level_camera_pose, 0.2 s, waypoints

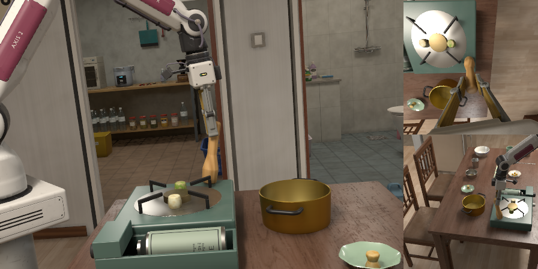R 6 212 1181, 10 100 1, -14 0 99, 28. Camera 1174, -2 19 98, 100 9 0
R501553545510600501486500599028

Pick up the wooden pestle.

R501553545510600502485500599027
